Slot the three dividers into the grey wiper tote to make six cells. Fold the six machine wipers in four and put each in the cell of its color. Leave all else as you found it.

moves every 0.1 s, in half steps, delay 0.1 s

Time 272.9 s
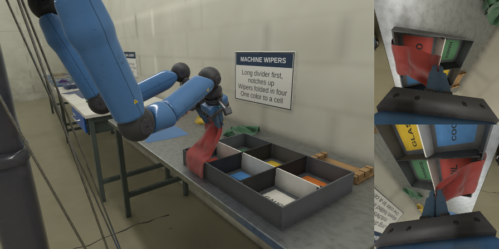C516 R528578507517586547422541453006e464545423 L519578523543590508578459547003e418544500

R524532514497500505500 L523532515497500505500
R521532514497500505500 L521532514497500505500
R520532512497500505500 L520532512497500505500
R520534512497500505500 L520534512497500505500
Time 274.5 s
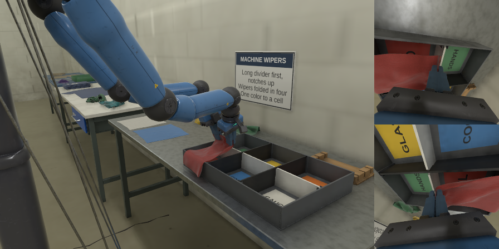C516 R540598514508591541418529450006e478536435 L530598529533594502582471549003e434536506

L500500500
L501500502
R504500502 L504500505
R508500507 L507500505498500501500
R509500508 L509500508
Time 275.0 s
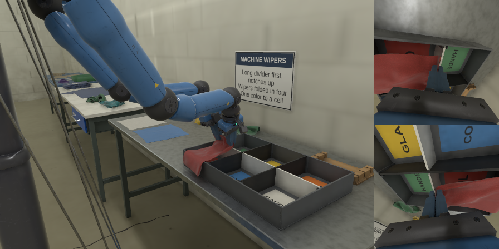C516 R540598514508591541418529450006e478536435 L531598530533594501582471549003e435535507

R513502510498500501500 L512502511500500503500
R516504513 L516504513
R519502513500500503500 L518502516498498501500
R517502512 L517502515
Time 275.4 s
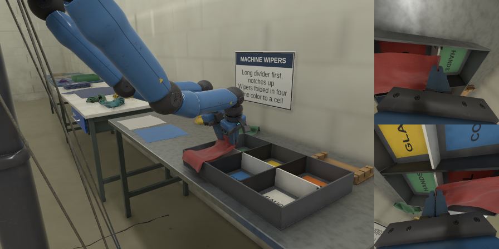C516 R544599517506591540418528450006e483531439 L534599533531595501582473550003e440531509

R514502511498500501500 L516502513500500503500
R513500510 L512500511
R511500507 L508500509498500501500
R508500504 L505502506
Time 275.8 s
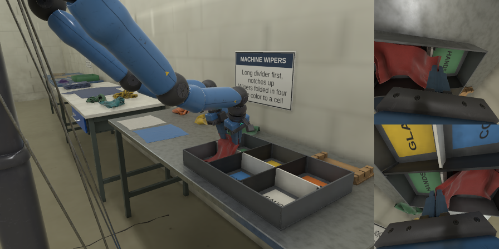C516 R547600520506592540418527450006e486527442 L537600535530595500582474550003e445527511

R505500503 L504498505
hold
hold
L500500500
hold
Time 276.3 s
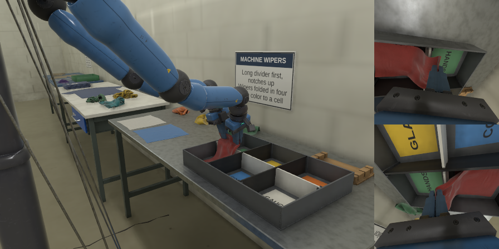C516 R547600520506592540418527450006e488525444 L538600536530595500582474550003e446525512

hold
R493498495498500501500 L492498496
R487496490 L485496491
R480494485498500501500 L479494486498502501500
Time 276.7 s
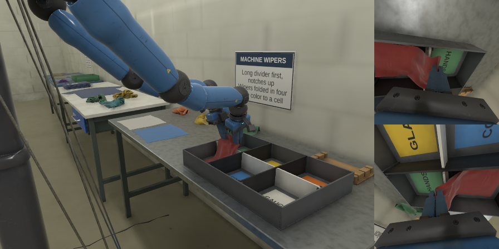C516 R547600520505592539417526450006e486527443 L537600535530595500582474550003e444527511

R475490482498500501500 L475492482
R472492479497502503500 L472494481498502501500
R472494479 L472496481
R474496480496500501500 L472496481496500501500
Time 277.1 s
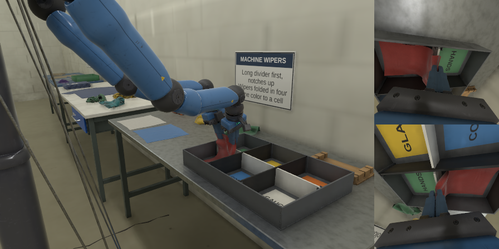C516 R542598516505592538417525450006e482532439 L532598532529596499583475550003e439531509

R474498480 L472498481496502501500
R472500481497502500500 L472500484497502500500
R472502481497502500500 L471502483497502500500
R474504480496502501500 L472504481496502501500
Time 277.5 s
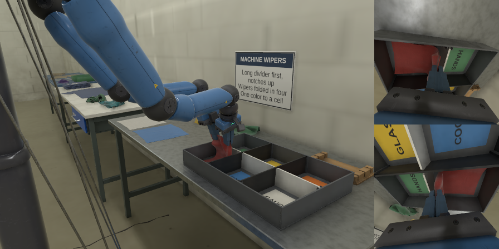C516 R535598512505593536416523450006e475538434 L526598528530595496584476549003e431537506

R474506480496502501500 L473506483
R474508480 L473508483496500501500
R475512482496500501500 L473512483496502501500
R476514483496502501500 L475514485496502501500
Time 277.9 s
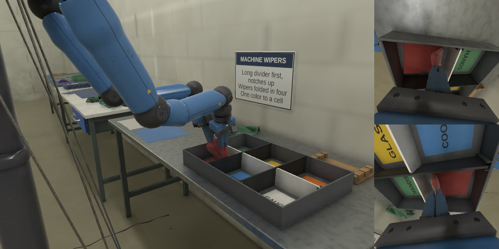C516 R529599508505594533416522451006e471541430 L520600524529595493584478549003e426541505

R476516483496502501500 L475516485496502501500
R476516483496500501500 L476516486496502501500
R476520483496500501500 L476518486
R480520485496502501500 L479520486497500503500
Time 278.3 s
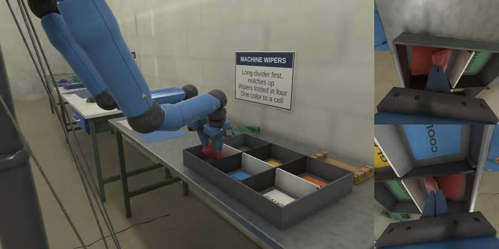C516 R524603504504595530415519451006e467543427 L515603520529595490585480549003e421543503

R480522485497502503500 L480524488495500504500
R481524487498500504500 L481524490
R483524488498500504500 L481526490498500504500
R485520491497500503500 L484522493
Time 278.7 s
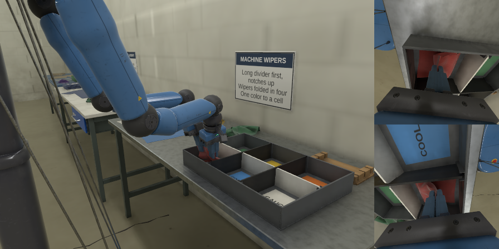C516 R520607502503596528415517451006e465544426 L511608518527595488585482549003e419544502

R489516493 L488514494500500503500
L493506498
R499502498
hold
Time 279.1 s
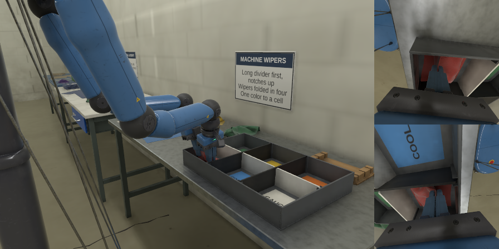C516 R517611500502596527414516451006e464545425 L508611516525596487586484549003e417545502

hold
hold
L500500500
R500502497 L500502500
R500506497 L500506500498500501500
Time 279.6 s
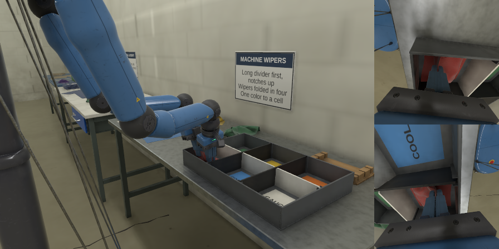C516 R517611500502596527414516451006e464545425 L508611516525596487586484549003e417545502

R499510498500500503500 L497508500
R499510498 L497510500
R499510498 L497510500
R499510498 L498510501
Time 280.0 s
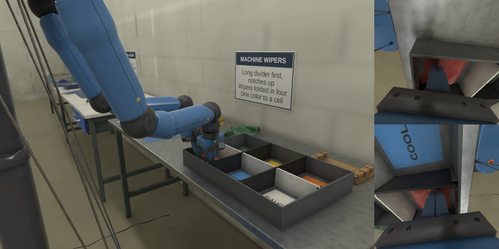C516 R517613500501596527414514451006e464545425 L508614516525596486586485549003e418545502

R499510498 L497510500498500501500
R499510498498500501500 L497510500
R500510497 L498510501
R502510499 L500510500
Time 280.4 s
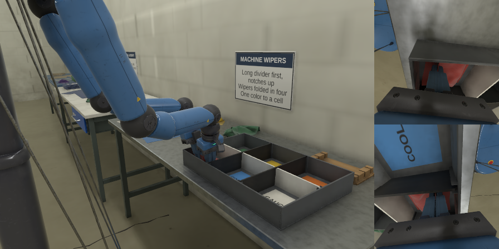C516 R517616499500596526414514450006e464544425 L508616516524596486586486549003e418544502

R500510500 L497510500
R499508498 L497508500498500501500
hold
hold
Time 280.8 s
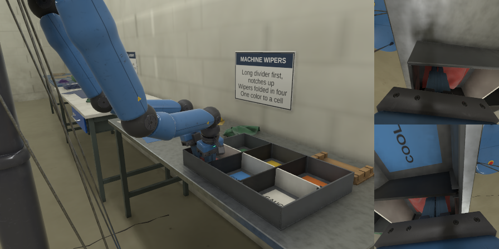C516 R517618499500596526414514450006e464544426 L507618516524596485586486549003e418544502

hold
R500500500500500500512 L498502501500500500514
hold
hold
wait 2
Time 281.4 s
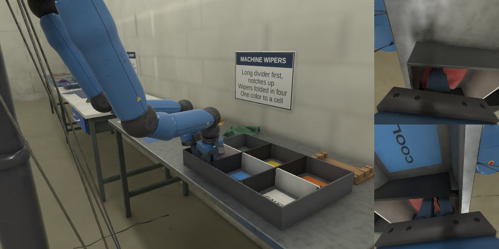C516 R517618499500596526414514450018e464544425 L507618516524596485586486549003e418544502

hold
hold
hold
hold
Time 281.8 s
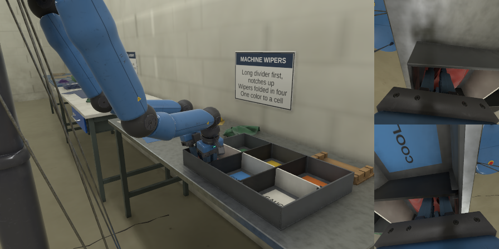C516 R517618499500596526414514450018e464544425 L507618516524596485586486549017e418544502

hold
hold
hold
R499494498 L499494498
R499488498 L499488498
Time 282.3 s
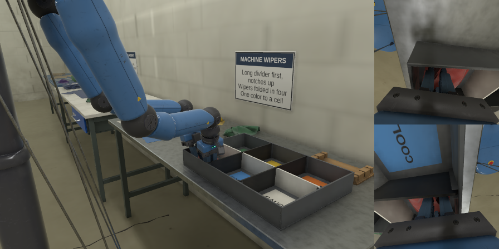C516 R517618499500596526414514450018e464544425 L507618516524596485586486549017e418544502

R499484498 L499482498
R497478500 L499476498
R496472498 L497472497
R496466498 L496468498
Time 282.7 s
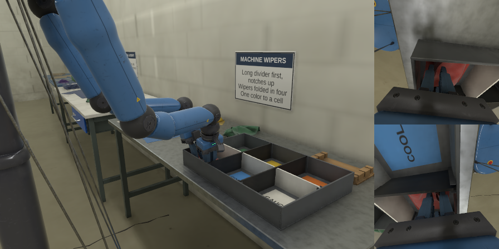C516 R516613499500596526414514451018e463545424 L507613515524596485586486549017e417545502

R497466497 L497466500503500500500
R499466498 L496464501
R499466498 L496466501502500499500
R497466500500502497500 L494466502
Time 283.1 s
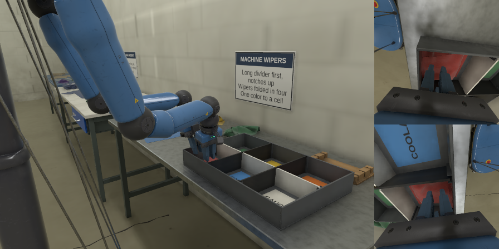C516 R516606499500596526414514451018e462545423 L506606515524596487586485549017e415546501

R496466498 L493466503500500497500
R496468498500500497500 L492468506
R495470497502498496500 L486472509503498497500
R493472495502498496500 L485472510505498496500
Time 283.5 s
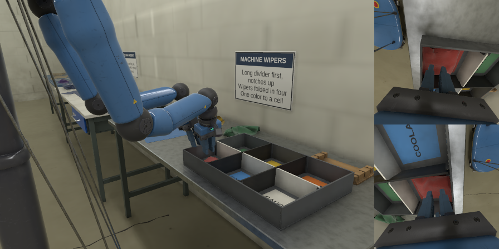C516 R515599498503596527414516451018e461546422 L505598516526596487585483549017e412546501

R493474495503498495500 L483472511505498496500
R492474496503498495500 L482474512505498496500
R492474496503498495500 L479476512505498496500
R493474495501498494500 L480474514505498496500
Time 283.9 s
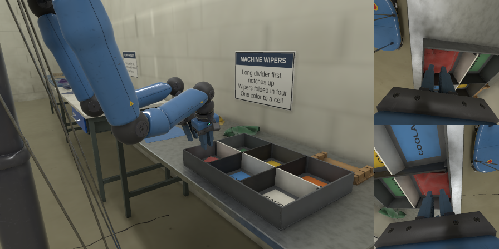C516 R514593497506596529416520450018e459547420 L501593519529595491584479550017e409547500

R493474495501498494500 L480474514505498496500
R493474495503498495500 L482474512505498496500
R493478495 L482478510505498496500
R495482497502500496500 L486482509
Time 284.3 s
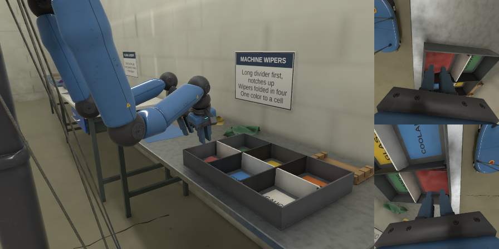C516 R512587496510595531417525449018e456548418 L496587522532595495582474551017e403549499

R496486498 L489486506502500499500
R497490500 L494490505502500499500
L495496504
R500498500
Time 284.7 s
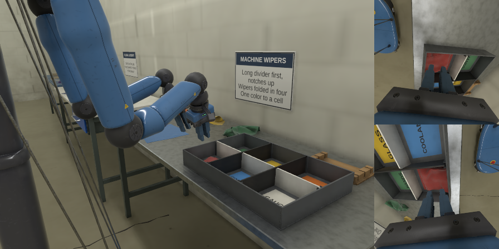C516 R511584496511594531418527450018e456548417 L494584523533594497582473550017e402549498

hold
hold
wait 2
B501502500
B505510500
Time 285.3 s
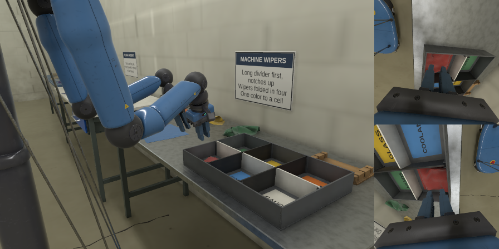C516 R511584496511594531418527450018e456548417 L494584523533594497582473550017e402549498

B511521500
B518532500
R499502511499500498500 B523540500
B526547500
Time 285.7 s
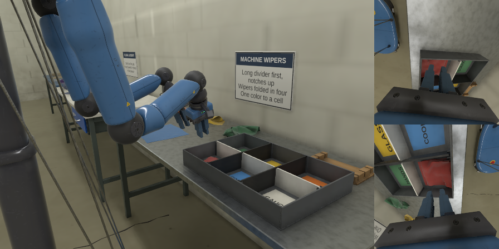C516 R511584506511594532418527450018e455548426 L493584534533594497582472550017e401549508

B528552500
B530555500
B530555500
B529553500
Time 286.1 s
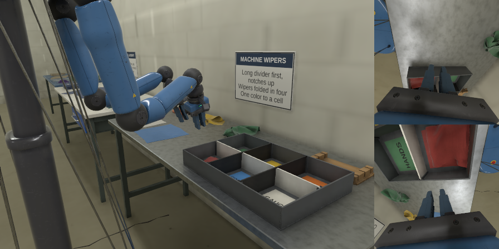C516 R509584538512594531418527450018e453548459 L492584566533594497582473550017e400549541

R500500500 B527550501
B524545501
B520537500
B516527500
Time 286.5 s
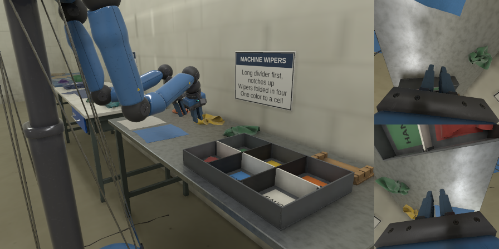C516 R508585560512594531418527449018e452548478 L491585587533594496582473551017e399549559

B510517500
B504507500
hold
hold
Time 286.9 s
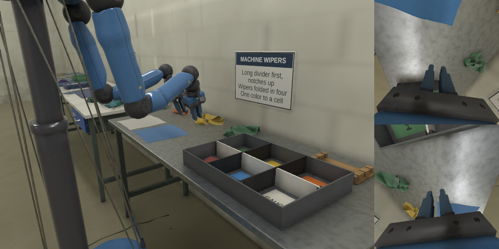C516 R508584567512594531418527450018e452548488 L491585594533594496582473551017e398549569

hold
hold
hold
hold
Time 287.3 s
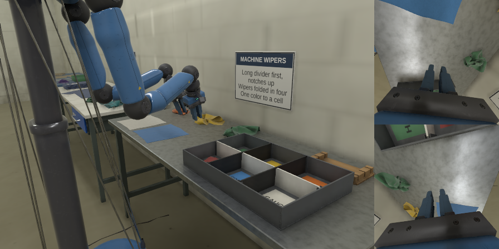C516 R508584566512594532418527450018e452548487 L490584594533594497582473551017e398549569

hold
hold
hold
R501498494501500502520 L494502502503500503540
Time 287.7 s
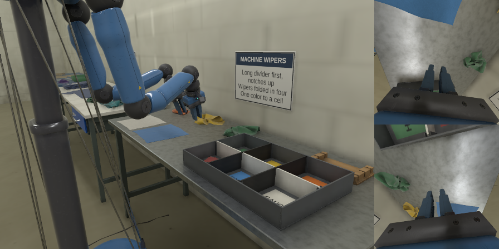C516 R508584566512594532418527450018e452548487 L490584594533594497582473551017e398549569

R501496492504502505500 L488508510506500508540
R500496487508502507500 L483514517510498510540
R500494482510502510500 L477518519513498513540
R501490476512502511500 L469522522517498517540
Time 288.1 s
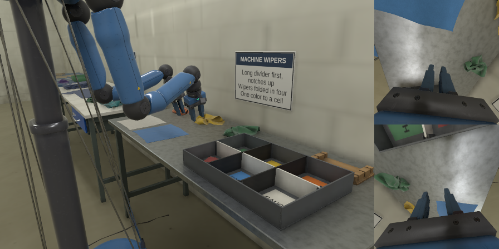C516 R508583563507593536416525452038e451549485 L487587597526596504583475549028e398549568

R501488473513504513500 L466524525522496521530
R500490472514504514500 L465526526523496522500
R503490472514504514500 L463526530520498522500
R503490472514504514500 L464526529520498522500
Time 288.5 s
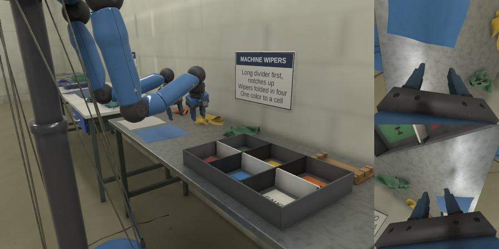C516 R508581557499589546412521457038e450550480 L479593603510597520586481548058e398549568

R501488473516502513500 L467526526522496521500
R501488476518502516500 L472526523522496521500
R501490479519502518500 L477528516520498522500
R499492480521504519500 L483530511519500520500
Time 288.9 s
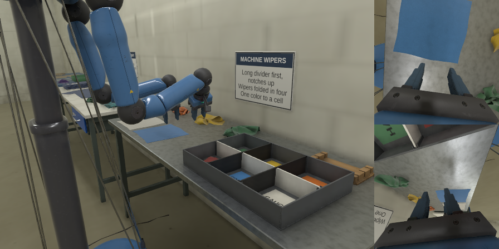C516 R509579552490581558409516461038e449550477 L473599608494593536587488547058e399549567

R499490480522504521500 L488530510521500519500
R500490482522502521500 L486530509521498519500
R499490483522502521500 L486530509519498520500
R499490483524502520500 L489532509519498520500
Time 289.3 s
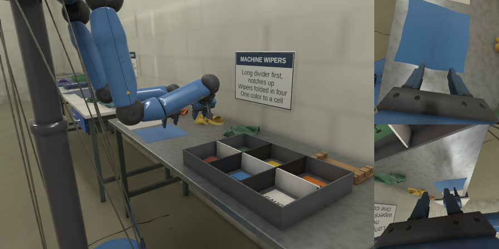C516 R509577548481569569407509465038e448550475 L470605610482586548588493546058e402549567

R500488482524502520500 L489532509518498519500
R500488482522502518500 L489534509515500516500
R500488482520504515500 L488538510512500511500
R499488483519504510500 L491538508505500506500
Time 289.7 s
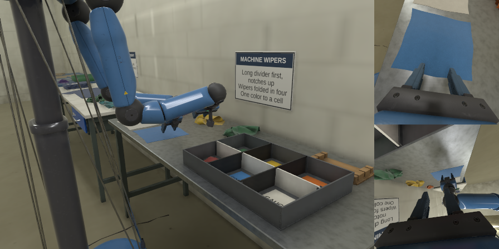C516 R509574544473551582405501469038e448550474 L467614613469575559588499547058e409546567

R500488487515504506500 L492534506
R498492491510504502500 L495526507500500500500
R499494493507502502500 L497520505
hold
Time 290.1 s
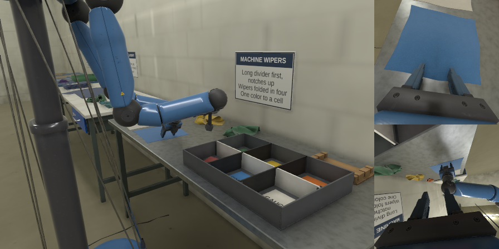C516 R509572541474543587404500471038e446550473 L466620614468574559588500547058e412546568

L500502500
hold
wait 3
L500502500
hold
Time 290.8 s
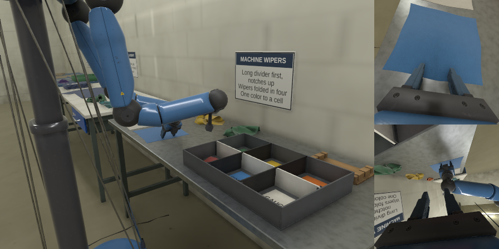C516 R509572541474542587404500471038e446550473 L466621614469574559588500547058e412546568

hold
L500500500
hold
L500502500
hold
